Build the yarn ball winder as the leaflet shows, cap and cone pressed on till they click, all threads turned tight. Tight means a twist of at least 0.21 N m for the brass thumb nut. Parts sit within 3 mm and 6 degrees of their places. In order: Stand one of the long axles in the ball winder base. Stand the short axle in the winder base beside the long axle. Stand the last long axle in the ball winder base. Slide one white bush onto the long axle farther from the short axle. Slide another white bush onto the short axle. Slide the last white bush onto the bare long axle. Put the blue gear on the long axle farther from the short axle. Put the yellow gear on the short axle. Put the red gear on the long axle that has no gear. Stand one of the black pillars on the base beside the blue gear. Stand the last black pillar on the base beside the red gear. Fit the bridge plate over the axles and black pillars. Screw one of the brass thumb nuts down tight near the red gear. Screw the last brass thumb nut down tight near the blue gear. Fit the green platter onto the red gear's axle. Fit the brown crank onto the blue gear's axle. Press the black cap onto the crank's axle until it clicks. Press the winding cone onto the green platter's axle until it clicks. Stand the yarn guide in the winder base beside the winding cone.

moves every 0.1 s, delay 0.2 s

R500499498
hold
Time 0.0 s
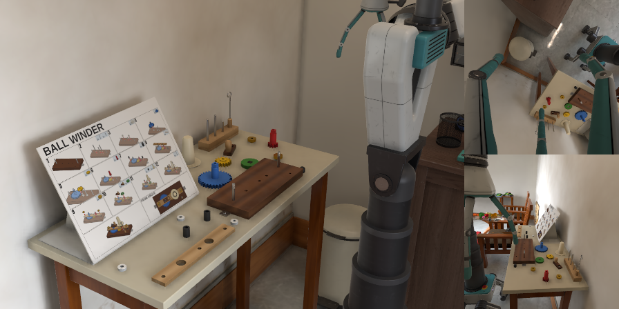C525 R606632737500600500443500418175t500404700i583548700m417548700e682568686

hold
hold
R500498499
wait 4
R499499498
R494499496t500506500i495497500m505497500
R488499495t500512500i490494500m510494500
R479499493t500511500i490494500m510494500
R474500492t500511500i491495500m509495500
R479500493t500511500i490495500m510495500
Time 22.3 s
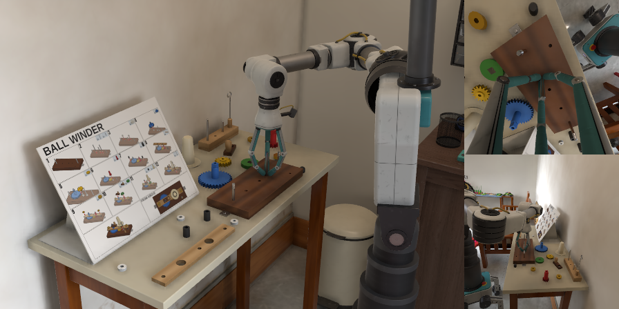C525 R523699665500600500494500400007t500491699i509505700m490505700e595623716

Rt500495501i504502500
hold
hold
hold
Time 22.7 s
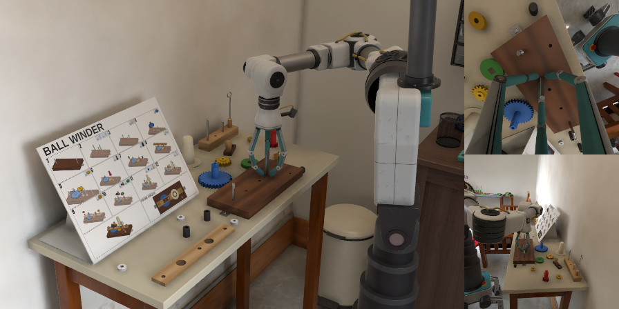C525 R523699665500600500494500400017t500485700i513508700m486508700e595623716

hold
hold
hold
R500497499
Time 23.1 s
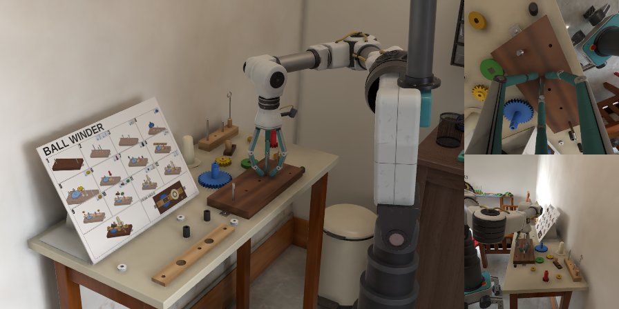C525 R523699665500600500494500400018t500485700i513508700m486508700e595623716

R500489499
R500478499
R501465499
R501454498
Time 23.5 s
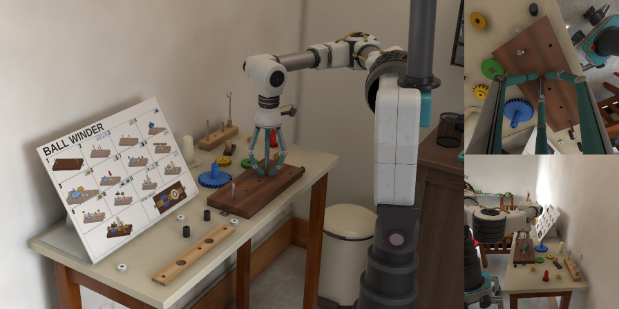C525 R523696665500600500494500400018t500485700i513508700m486508700e595622716

R501443498
R498437501t500498500i501501500m499501500
R487443513501499500500i502501500
R474457529501498500500e489491500
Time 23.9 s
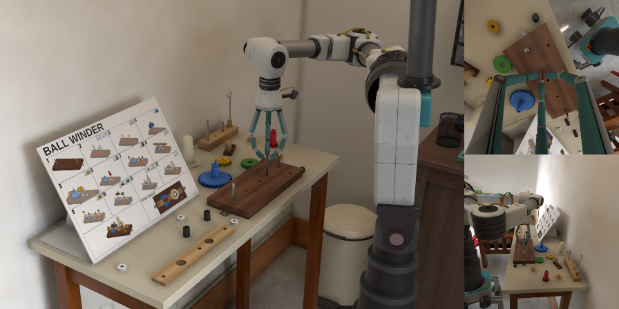C525 R523680665500600500494500400019t500484700i514508700m486508700e593619717

R460479545500496499500e488496500
R451497555500494499500
R447510560500493500500
R447515562501492501500
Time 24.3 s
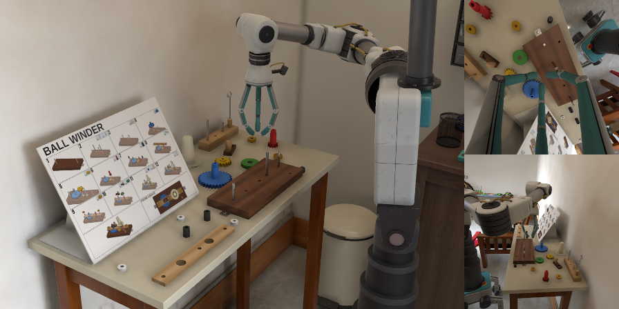C525 R512670677501600499498499400021t500483700i515509700m485509700e588617716

R453516566501492501500
R461517570501492501500
R474517576501492501500
R485516580502492501500
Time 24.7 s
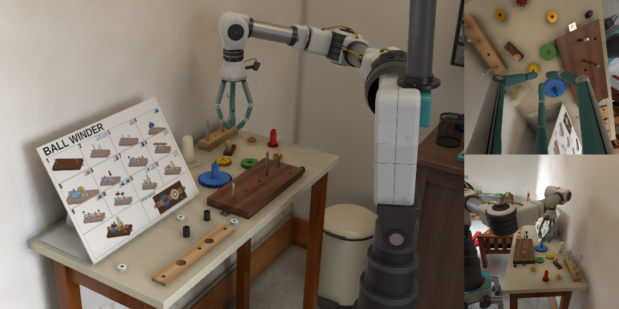C525 R495675699501600499507499400021t500483700i515509700m485509700e581620715

R494515579502493501500
R497514574502493501500
R498513565
R498511556501496501500
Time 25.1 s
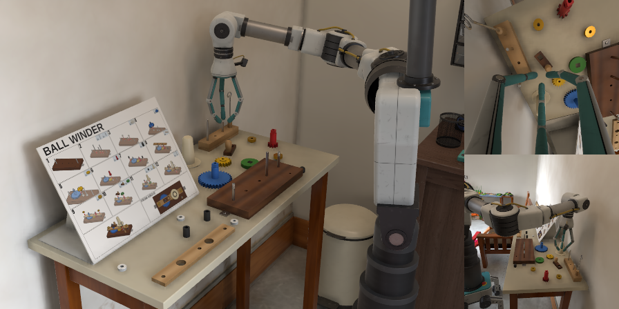C525 R491681725501600499515499401021t500483700i515509700m485509700e578620715

R499511545501497501500
R499511534
R500511522
R500509512502499500500
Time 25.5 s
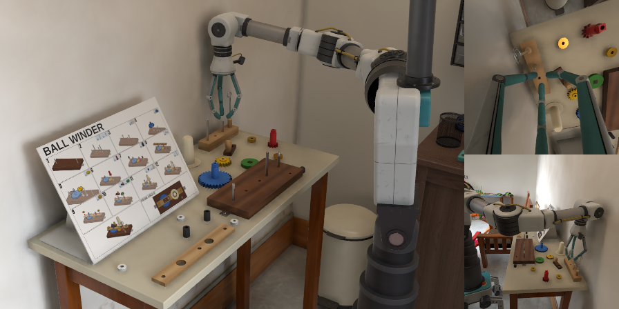C525 R490685741500600499519499402021t500483700i515509700m485509700e575621714

R501506504
hold
hold
hold
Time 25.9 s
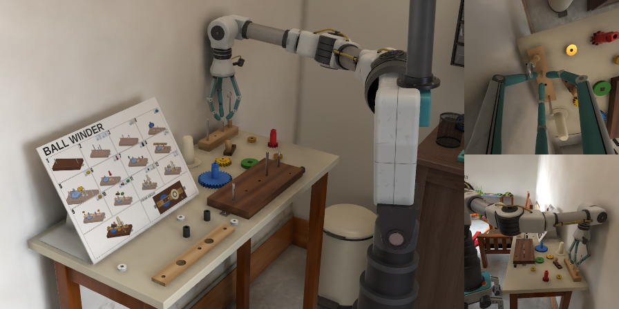C525 R490688745501600500520500402021t500483700i515509700m485509700e574621714

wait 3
R500502499
R500506499
R500513499
R501518498
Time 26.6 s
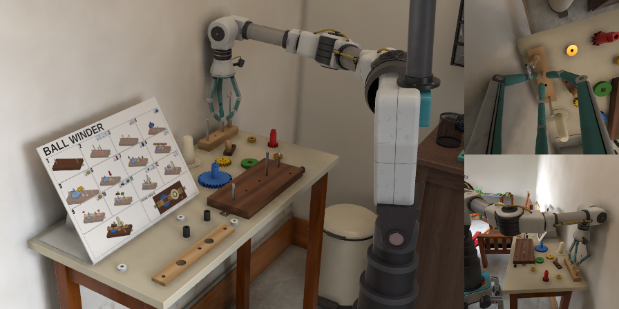C525 R490689745500600500520500402021t500483700i515509700m485509700e574622714

R501520498
R501519498t500504500i497498500m504498500
R501515499t500506500i495497500m505497500
R501511499t500506500i495497500m505497500
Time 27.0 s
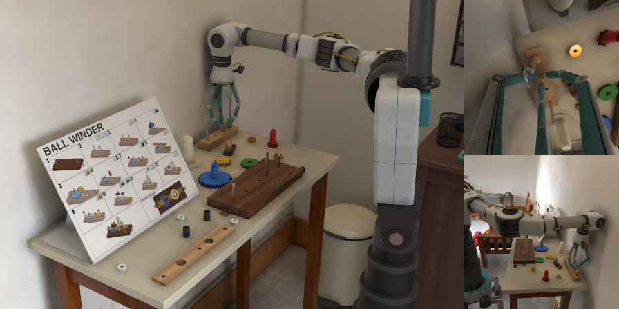C525 R490695745501600500520500402020t500484700i514508700m486508700e574624713

R501505499t500506500i495497500m505497500
Rt500506500i495497500m505497500
Rt500506499i495497499m506497499
Rt500504499i495498498m505497498
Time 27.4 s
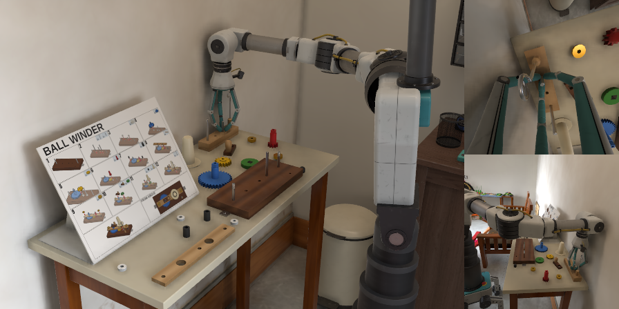C525 R490699745500600500520500402005t500492700i509505700m492505701e574625713

Rt500506497i491495496m509495496
hold
Rm508495496
Rt500505498i492496497
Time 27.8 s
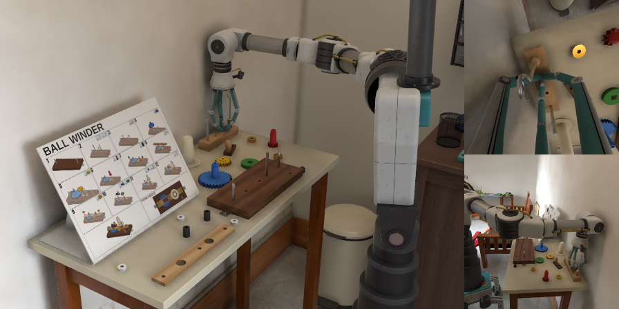C525 R490699745500600500520500402003t500493699i508504700m493504700e574625713

R501493498
R501484498
R501472498
R501461498
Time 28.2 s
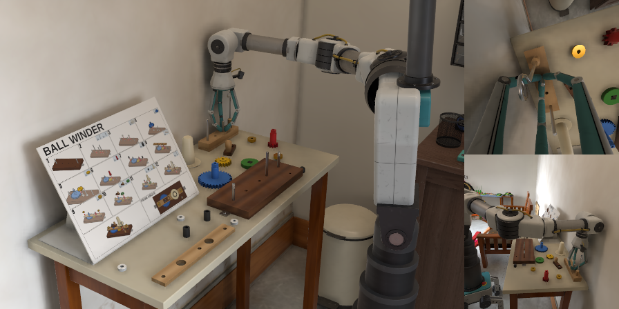C525 R490697745501600500520500402004t500493699i508504700m492504700e574625713

R503456490
R507457476
R513465457e522490505
R519478439e529493506
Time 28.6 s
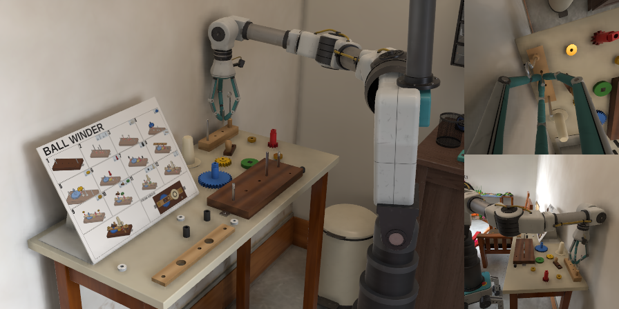C525 R491685743500600501520501402004t500493699i508504700m492504700e576621714

R523489427499501500500
R525496421
R526498419m508497497
R526498418
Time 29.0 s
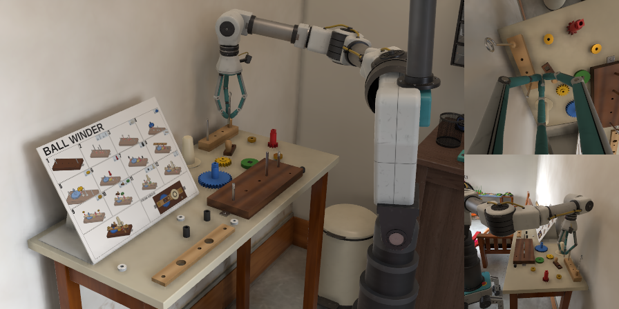C525 R497679722500600501520501402004t500493699i508504700m492504700e586619716

R526498418
R526498418
R526498419
R526498419
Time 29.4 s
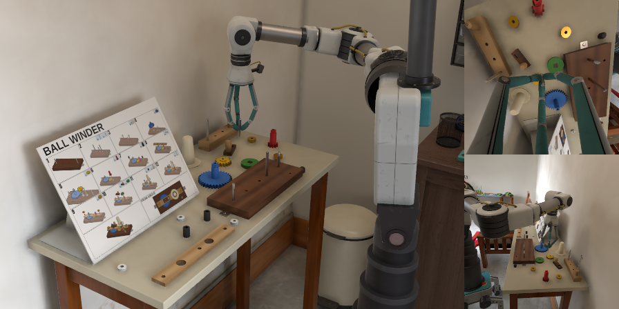C525 R505679695500600501519501402004t500493699i508505700m493505700e591619717

R525498421
R523500426499501499500e485504499
R519507437
R515518453
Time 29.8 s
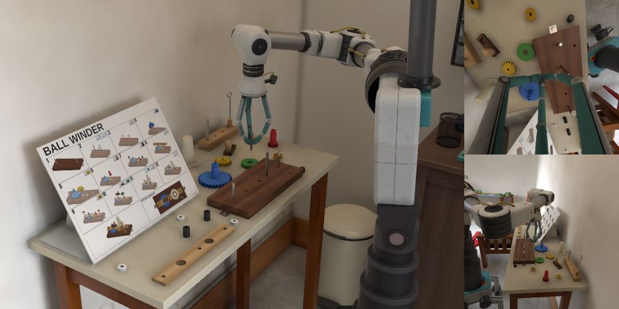C525 R514679669500600501519501402004t500493699i508505700m493505700e587620716

R510527469
R506531484
R503528493
R501521498
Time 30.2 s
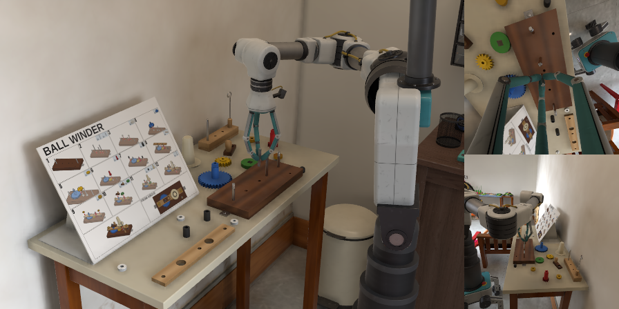C525 R518686657501600500518500402004t500493699i508505700m493505700e583623715

R501513499
hold
hold
hold
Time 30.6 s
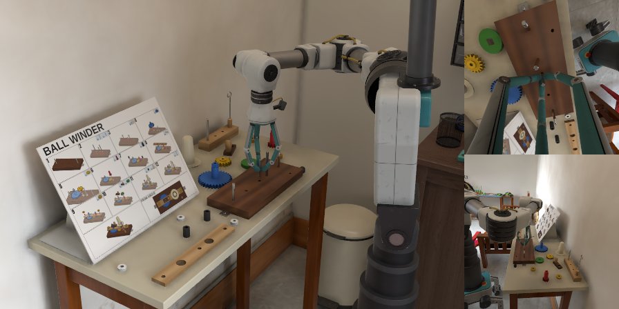C525 R518692657501600500518500402004t500493699i508505700m493505700e583625715

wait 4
R501499498
R501500497t500504499i491496496m508495497
R501502497
R501503497
R501504498
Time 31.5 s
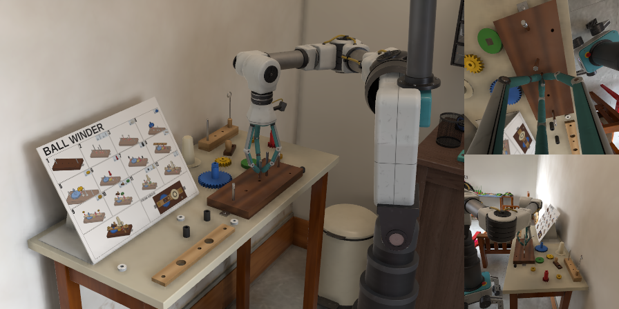C525 R518693656501600500518500402004t500493700i508504699m492504700e583625715

R501504499
R500504499
R500504499
hold
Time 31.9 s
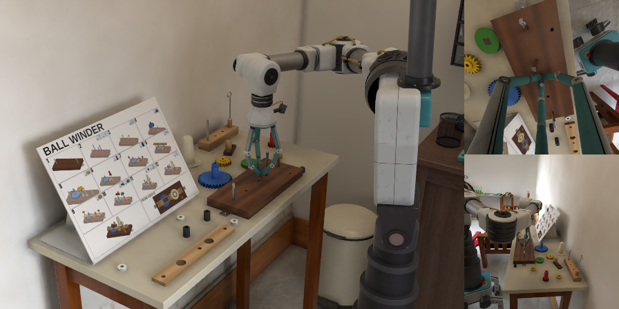C525 R518695656501600500518500402003t500493700i508504699m492504700e584626715

hold
hold
R501498499t500505498i493497498m509497497
R501494499
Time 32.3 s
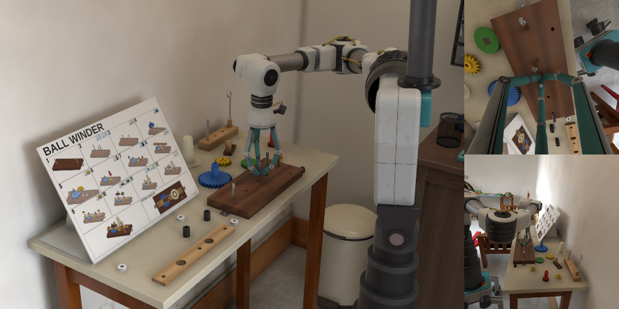C525 R518695656500600500518500402003t500493700i507504699m492504700e583626715

R501492499
R500491499
hold
hold
